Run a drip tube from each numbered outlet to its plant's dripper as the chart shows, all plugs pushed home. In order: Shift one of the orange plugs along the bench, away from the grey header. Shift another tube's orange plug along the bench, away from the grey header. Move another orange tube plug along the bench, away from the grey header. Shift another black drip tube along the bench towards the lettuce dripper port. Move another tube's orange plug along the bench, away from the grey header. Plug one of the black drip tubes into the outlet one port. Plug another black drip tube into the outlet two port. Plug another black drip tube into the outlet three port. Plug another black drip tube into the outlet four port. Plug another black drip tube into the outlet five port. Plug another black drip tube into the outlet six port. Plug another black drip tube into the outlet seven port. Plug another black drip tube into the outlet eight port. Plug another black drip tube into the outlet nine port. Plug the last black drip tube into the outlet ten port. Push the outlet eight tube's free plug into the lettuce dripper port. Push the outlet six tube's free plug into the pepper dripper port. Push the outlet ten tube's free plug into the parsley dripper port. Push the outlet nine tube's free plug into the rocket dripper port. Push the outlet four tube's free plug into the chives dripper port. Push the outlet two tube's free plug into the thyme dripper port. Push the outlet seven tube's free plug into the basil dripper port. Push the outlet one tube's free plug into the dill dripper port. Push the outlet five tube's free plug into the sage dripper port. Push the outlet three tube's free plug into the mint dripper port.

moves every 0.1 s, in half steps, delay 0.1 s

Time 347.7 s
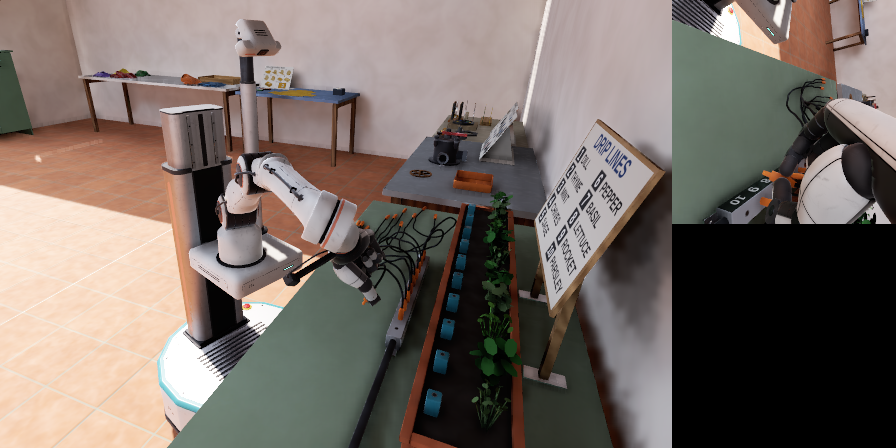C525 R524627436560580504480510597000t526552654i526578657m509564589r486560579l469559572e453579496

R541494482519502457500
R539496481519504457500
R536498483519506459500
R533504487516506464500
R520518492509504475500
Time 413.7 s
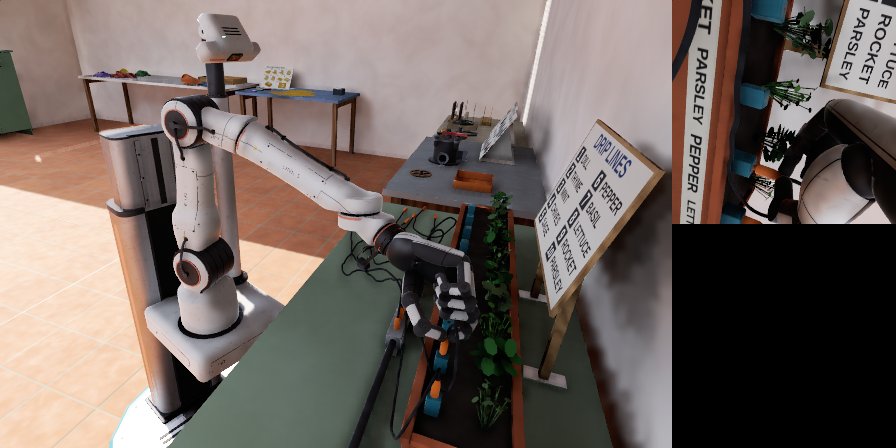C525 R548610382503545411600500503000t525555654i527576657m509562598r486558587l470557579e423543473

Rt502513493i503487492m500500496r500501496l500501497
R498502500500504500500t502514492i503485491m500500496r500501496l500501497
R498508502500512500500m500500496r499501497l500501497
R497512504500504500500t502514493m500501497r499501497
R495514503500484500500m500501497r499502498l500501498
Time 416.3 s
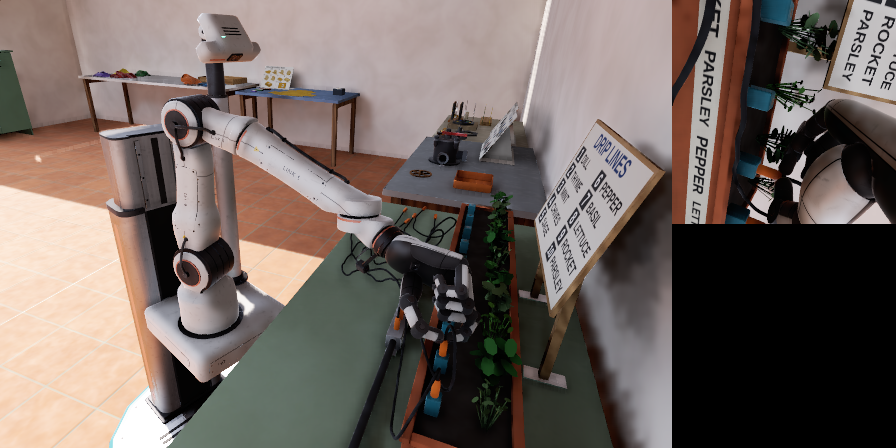C525 R547612382503545411600500503000t525552654i527581656m509562600r486559588l470557579e423543473

Rt500497500i498503500m500500504r500500503l500500502
Rr500500503l501500502
R499498504r500500503l501500502
R497492522t500501500i500499500l501500502
R496482540r500499502l500500502
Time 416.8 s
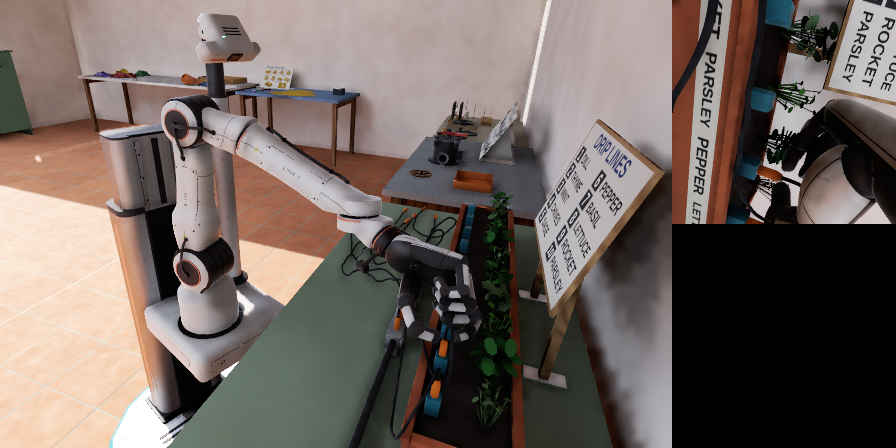C525 R548612384503545411600500504006t525547655i525586657m509562605r486558592l470556583e422543474

R495462542
R499446536502500500500
R504426540506502499500
R510424549512502500500
R522450572522504501500
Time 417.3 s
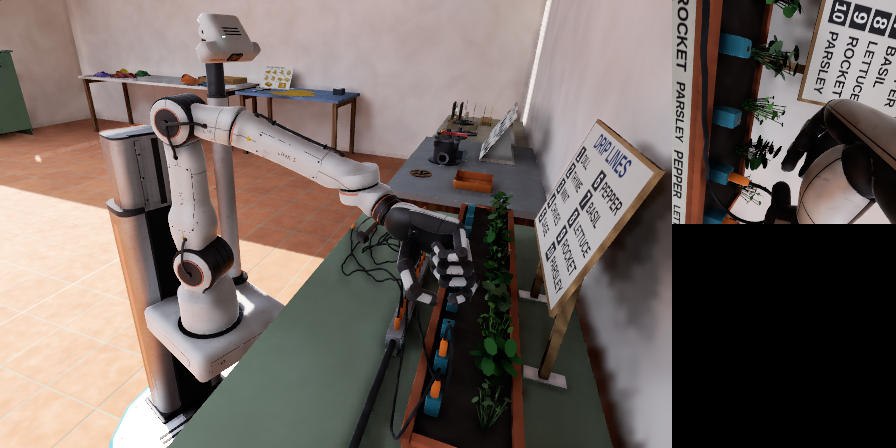C525 R548596397503548413600500503005t525548654i525586657m509562605r486557594l469556584e415543476

R530484590531504500500
R533500597535504501500
R533504599536506501500
R533506597535506499500
R535508599535506499500
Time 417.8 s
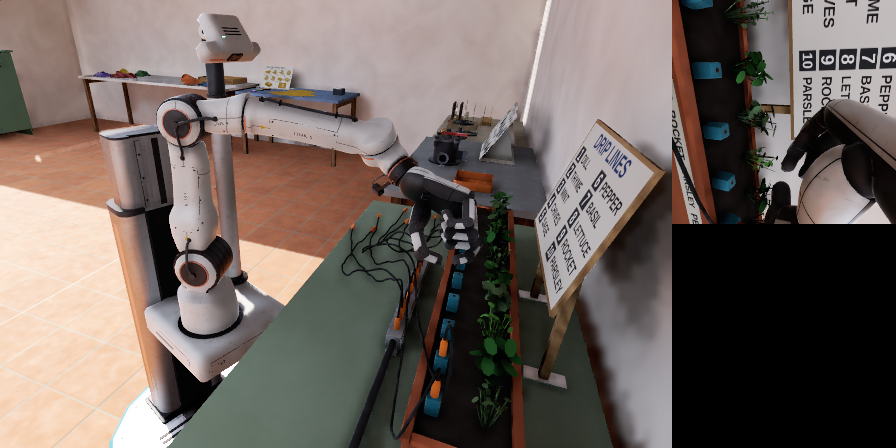C525 R556596421499570429600500499005t525548654i525586657m509562605r486557594l469556584e420543475

R531508598537506499500
R526512599537504499500
R519514596535504497500
R512514599535506497500
R504518599533506497500
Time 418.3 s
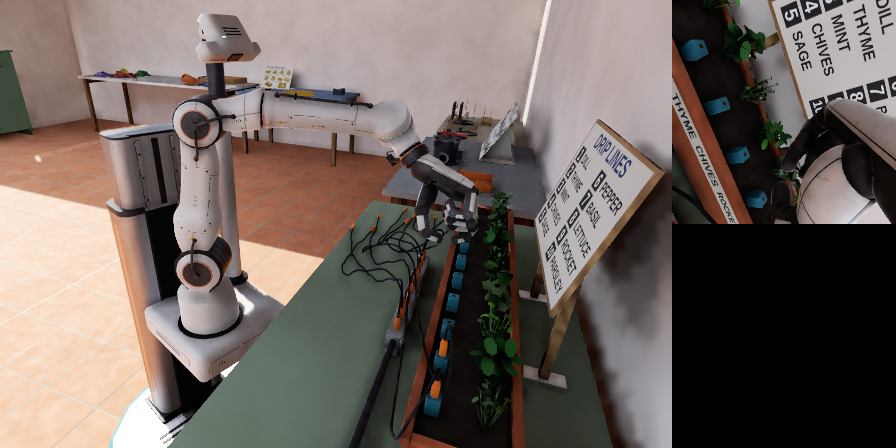C525 R563600449498589454600500495005t525548654i525586657m509562605r486557594l469556584e427544475

R500522600533504497500
R490524596531504498500
R484526597531504498500
R476530597531504496500
R470532594529504496500
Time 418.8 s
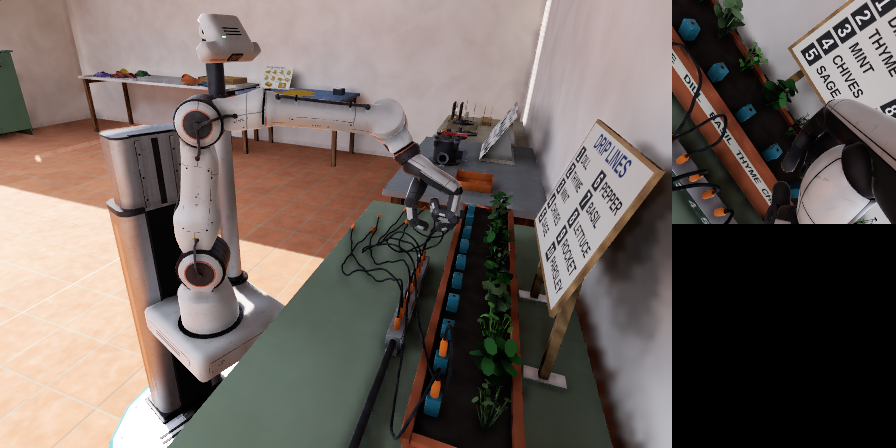C525 R561607478498598481600500491005t525548654i525586657m509562605r486557594l469556584e427544476

R463532588525504497500
R457536589525504499500
R455536587523504497500
R454536584523504497500
R452536586523502499500
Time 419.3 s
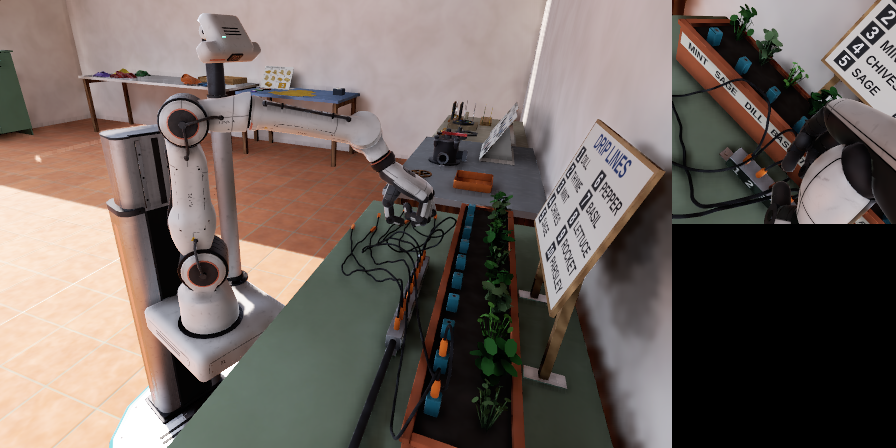C525 R549618506501600504599499487005t525548654i525586657m509562605r486557594l469556584e416543474

R452536586523502499500
R451538588525504497500
R454538584523504497500
R454538584523502497500
R451538588523502499500
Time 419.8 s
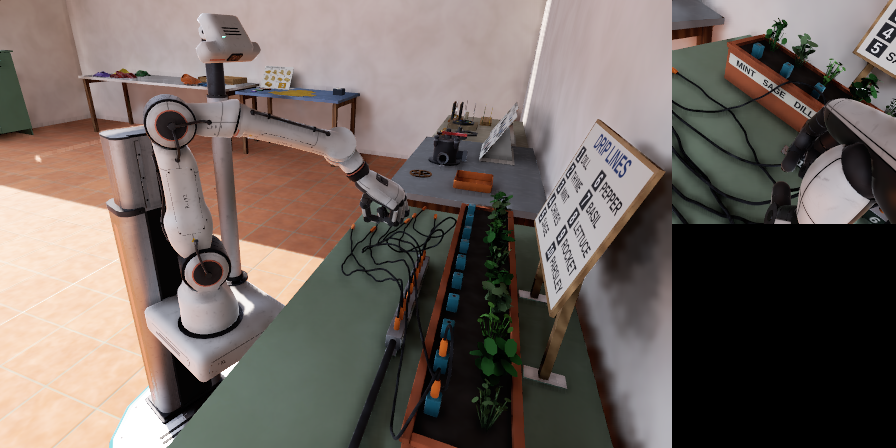C525 R538627529504597522599499485005t525548654i525586657m509562605r486557594l469556584e411544471

R452536584523502499500
R454536584523502497500
R453538586523502497500
R453540586523502497500
R457540579521502496500
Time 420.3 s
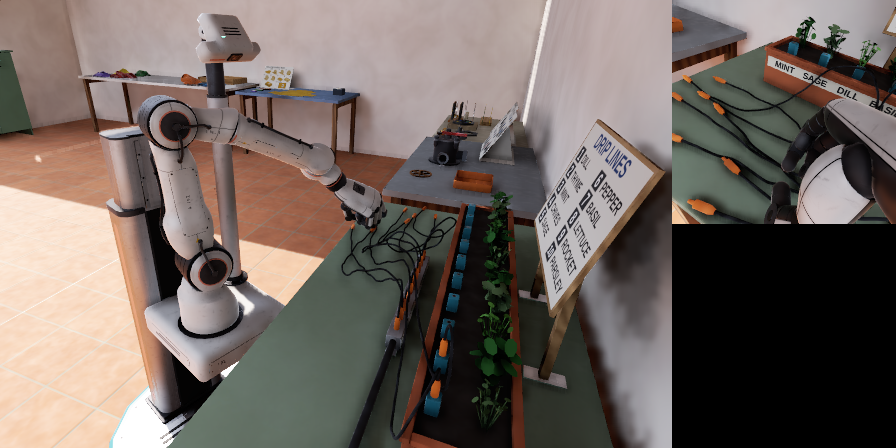C525 R524638556508590543598500482005t525548654i525586657m509562605r486557594l469556584e412544469

R464538566519502498500
R477540544
R492542521
R499528506
R500512500502500500500
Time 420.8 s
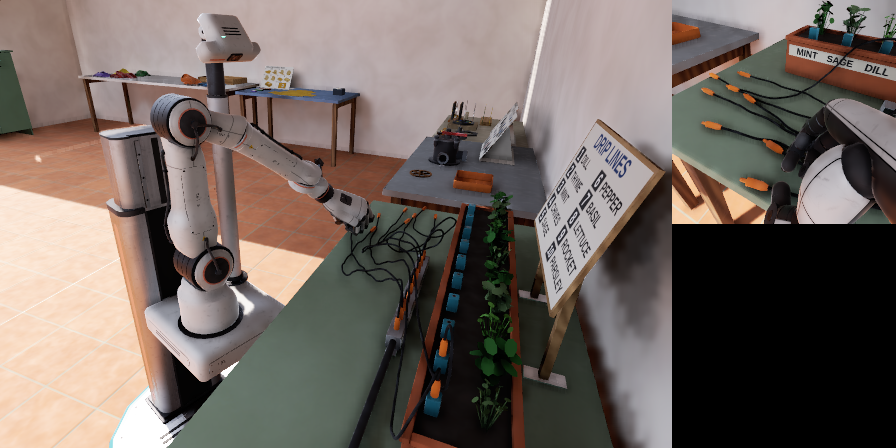C525 R519648567509586549598500481005t525548654i525586657m509562605r486557594l469556584e417543473

hold
hold
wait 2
R501498496
R503496496
hold
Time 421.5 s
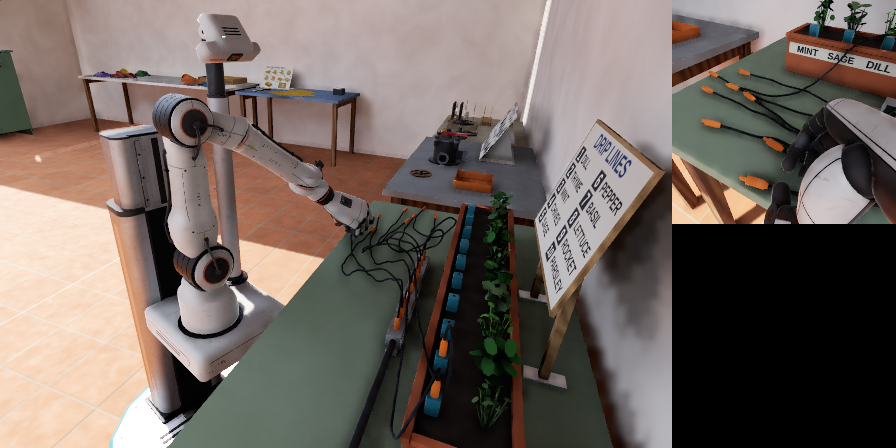C525 R520648567509586550598500481005t525548654i525586657m509562605r486557594l469556584e418543474

hold
hold
R499504514
R500510529
R501514535500498498500
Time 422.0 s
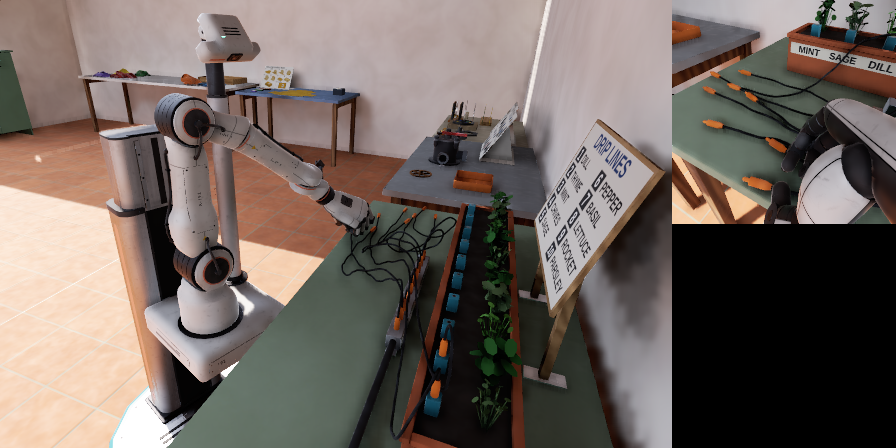C525 R520649570509586550598500481005t525548654i525586657m509562605r486557594l469556584e420543476

R501514533
R502514521
R500512510
R499514504
R498512500
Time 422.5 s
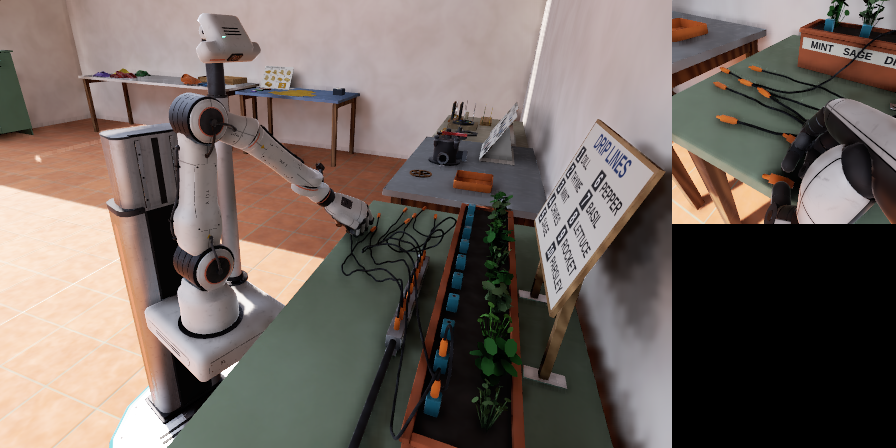C525 R520653576510586550598500482005t525548654i525586657m509562605r486557594l469556584e424544480

R498508498
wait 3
Ri500499500
hold
R498500498
hold
hold
Rt499504500i500495500
hold
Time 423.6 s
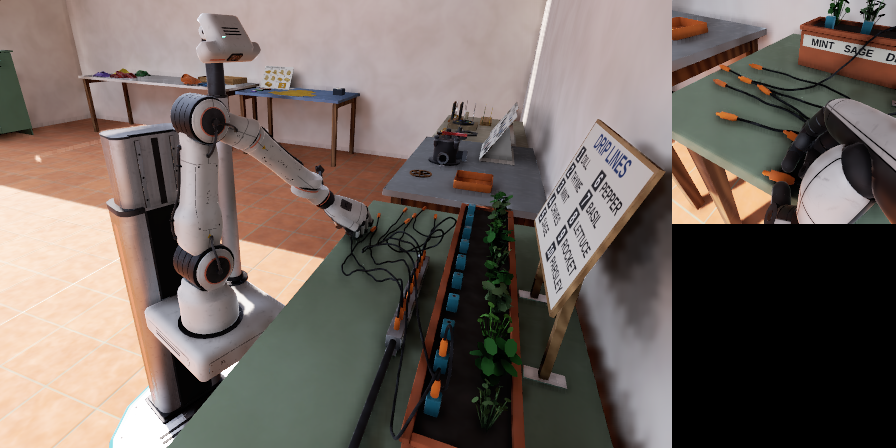C525 R520655576510586550598500482004t525548654i525585657m509562605r486557594l469556584e425544481

Rt499504500i500495500
Rt500503500i501495500
Rt500498500i500499500
Rt500502498i501496497m500500498r500500499l501500499
Rt501507496i501493495m500499495r500500496l501501496
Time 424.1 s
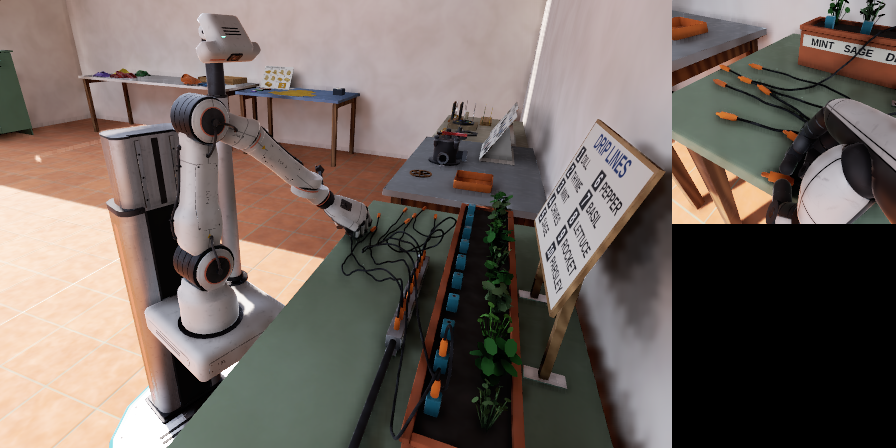C525 R520655576510586550598500482000t525551654i526580657m509562605r486557594l469556584e425544481

Rt501510496i502491495
R500494500t501506498i501495498m500500495r500500496l501501496
R500488500t500504499i500497499m500500495r500500496l501501497
R500478498i500497499r500500496l501501497
R500470498m500500496r500501496l500501497
